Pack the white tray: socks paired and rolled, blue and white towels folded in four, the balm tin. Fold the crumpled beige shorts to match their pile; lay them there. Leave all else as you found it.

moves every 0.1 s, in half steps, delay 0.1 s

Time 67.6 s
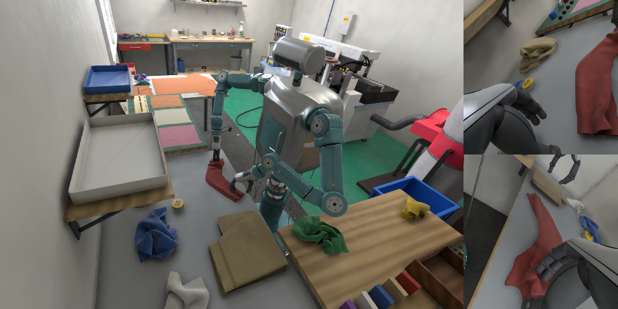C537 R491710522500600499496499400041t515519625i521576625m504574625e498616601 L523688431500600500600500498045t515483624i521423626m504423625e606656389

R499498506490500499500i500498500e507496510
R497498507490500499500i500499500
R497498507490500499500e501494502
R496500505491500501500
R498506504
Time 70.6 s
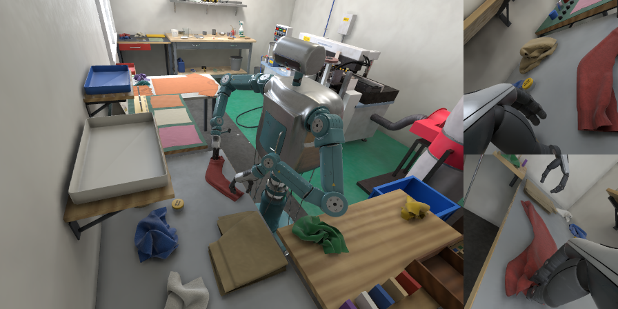C537 R490712523499599484496484401001t515535625i522550626m504552627e504621606 L524688431500600500600500498045t515483624i521423626m504423625e606656389

Rt503530488i498483492m501490494
Rt504538482i496477488m501487492
R503506501
Ri498476488m502487493
hold
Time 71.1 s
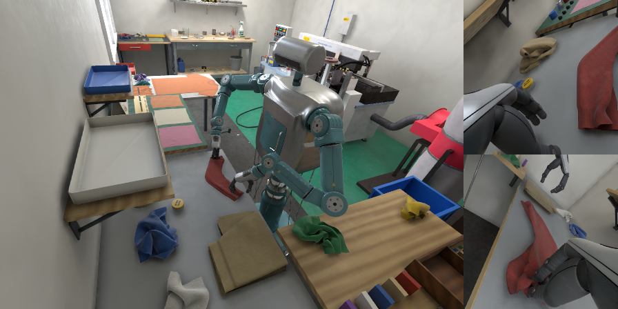C537 R490712523499599484496484401000t515537625i522552626m501552626e504621606 L524688431500600500600500498045t515483624i521423626m504423625e606656389

hold
R502500496506498498500e486490490
R503492493515496497500e467470476
R502484492521496498500e465466473
R497478492524498501500e476478478
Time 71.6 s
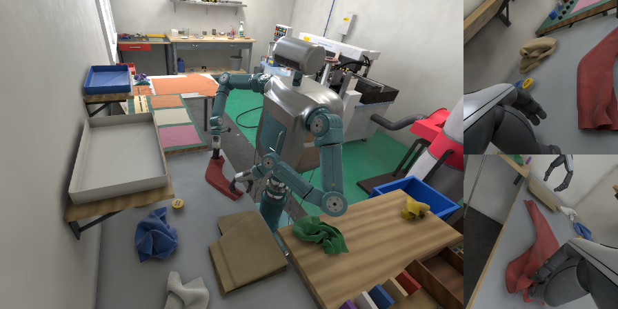C537 R490710522500600493498493400000t515537625i521552626m502553626e500617602 L523688431500600500600500498045t515483624i521423626m504423625e606656389

R496478491529498500500
R497478488531498499500
R499478484531498499500
R500480481528500498500
R500480481526500500500
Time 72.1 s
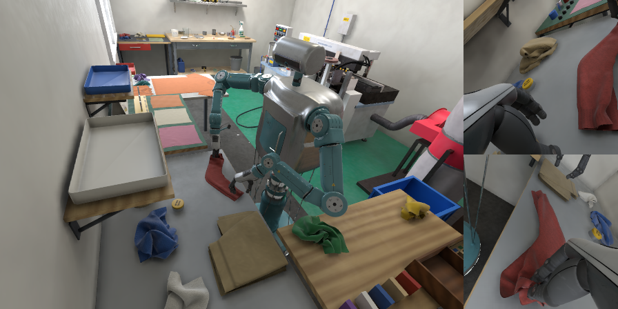C537 R490705520500598519500519402000t515537625i521552626m503552626e493614595 L523688431500600500600500498045t515483624i521423626m504423625e606656389

R500484481527500501500
R500490478527500501500
R499494477526500500500
R500498478528500498500
R500500478529500500500
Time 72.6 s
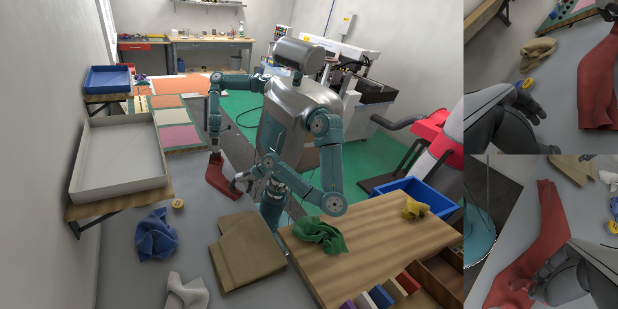C537 R490702516500591540500540409000t515537625i521551626m503552626e487613583 L523688431500600500600500498045t515483624i521423626m504423625e606656389

R501502476529500500500
R501502476528500498500e480496419
R501502476528500498500
R500502481520500501500
hold
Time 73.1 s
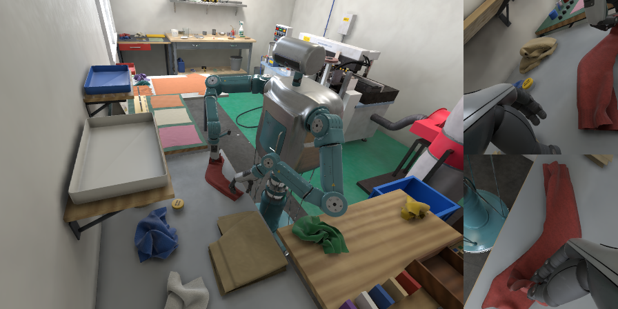C537 R490702510500577563500563423000t515537625i521551626m503551626e481613560 L523688431500600500600500498045t515483624i521423626m504423625e606656389

R500500500503500501500
hold
hold
R499504488504500499500
R500510481512500499500
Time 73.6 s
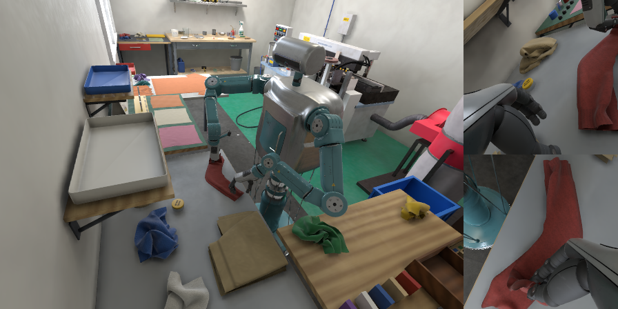C537 R490702510500576565499565424000t515537625i521551626m503551626e481613558 L523688431500600500600500498045t515483624i521423626m504423625e606656389

R500514478514498500500
R501516480514498500500
R502520484512500499500
R501522487510500501500
R501526490508500502500
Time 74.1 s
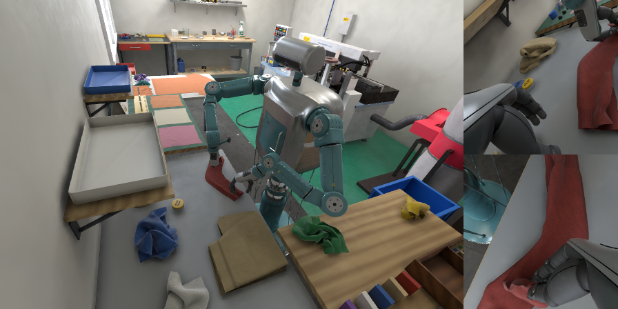C537 R490706505500567574500574433000t515537625i521551626m503551626e482618546 L523688431500600500600500498045t515483624i521423626m504423625e606656389

R499526491508500502500
R499516496
hold
hold
hold
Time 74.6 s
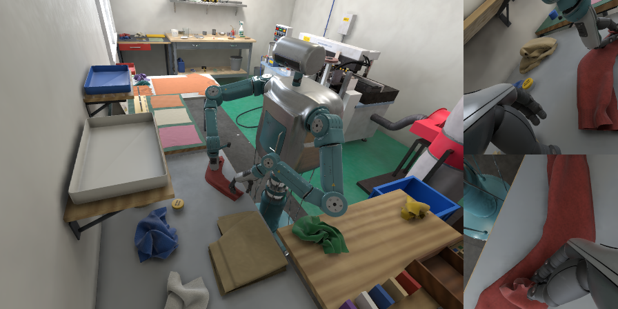C537 R490710504500565576500576435000t515537625i521551626m503551626e483620543 L523688431500600500600500498045t515483624i521423626m504423625e606656389

hold
Rt504533485i498480490m502491495
Rt502515493i500498498m501503498
Rt501493499i500514500m501511499
Rt500484499i500519500m501516500
Rt500481500i499519499m501517500
Rt500489500i500511499m501520501
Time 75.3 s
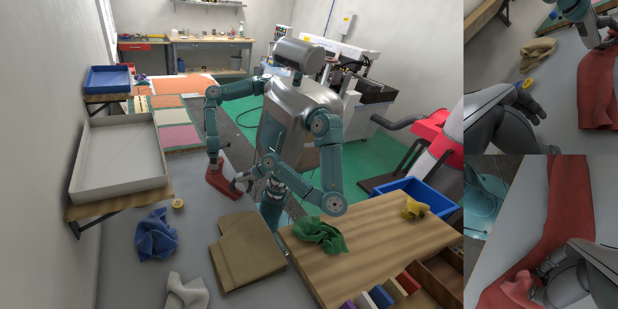C537 R490709504500565576499576435019t515528624i521565626m504559623e483620543 L523688431500600500600500498045t515483624i521423626m504423625e606656389

Ri500508500m500520502
R502506499501500497500i500507501m500520503
Ri500507501m500520504
Rt500501500m500521504
Rm499521504
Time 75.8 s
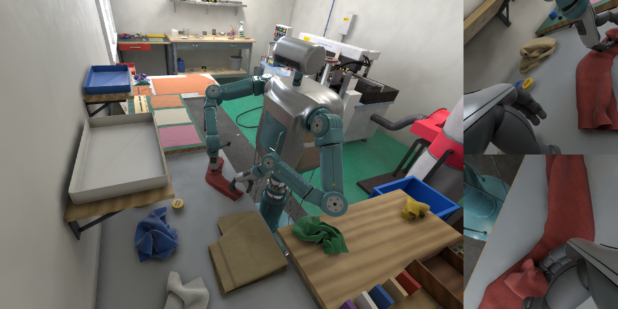C537 R490708504500565576499576435032t515521624i521571625m505566622e483619543 L524688431500600500600500498045t515483624i521423626m504423625e606656389

R502508499m499522504
R502508499i501506501m499523504
R500506500m499523504
R502504499
R502504499500500500500i500503501m499522503
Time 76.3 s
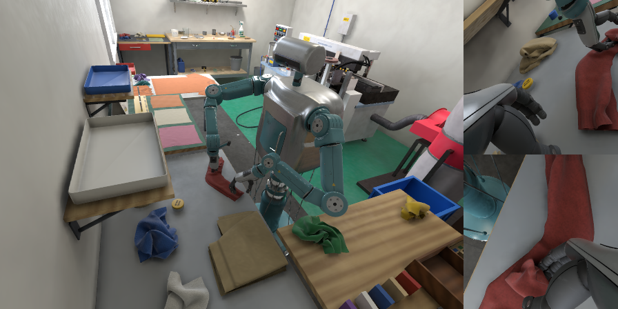C537 R490707504500565576499576435036t515522624i522575625m504572625e483619543 L524688431500600500600500498045t515483624i521423626m504423625e606656389

R501502497497500499500i500501501
R501498494
R501494494496500498500i500499500m500515501
R501490494489500498500i500497499m500511500
R501484494487500499500i500496499m500506500
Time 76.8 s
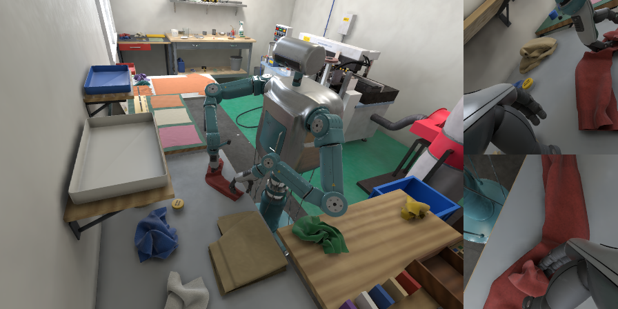C537 R490705503500570572499572430043t515522624i521575626m504585627e482617546 L523688431500600500600500498045t515483624i521423626m504423625e606656389

R500478493486500500500m500501500e494480521
R502476492484500498500m500493499
R501478494484500498500m500487498
R500480500483500499500m500488498
R499484510477500501500m500492499
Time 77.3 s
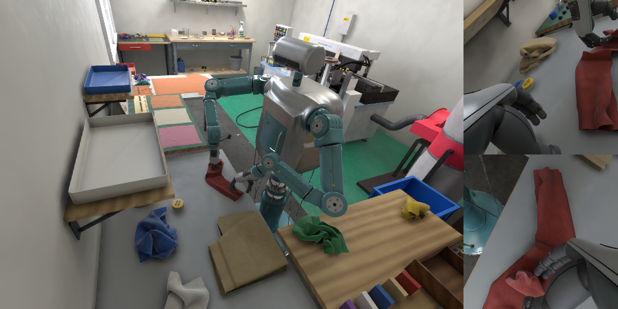C537 R490700501500579561500561421037t515522624i521572625m504576625e481613554 L523688431500600500600500498045t515483624i521423626m504423625e606656389

R499488520474500500500
R499488527474500500500
R500490533474500500500
R501490538473500499500
R500492540473500499500
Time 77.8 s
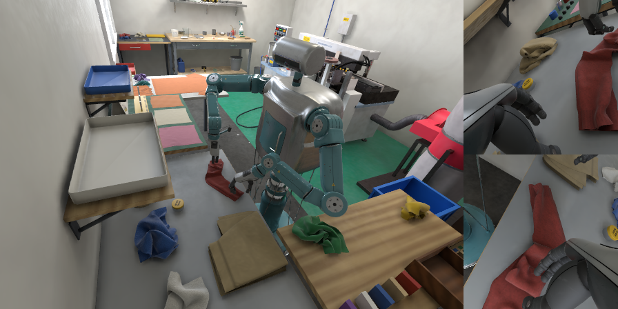C537 R490697507500592539500539408035t515522624i521572625m504572625e484612575 L523688431500600500600500498045t515483624i521423626m504423625e606656389

R500494540474500500500
R501498538474500500500
R502502535476500499500
R500506536476500499500
R502512535477500498500
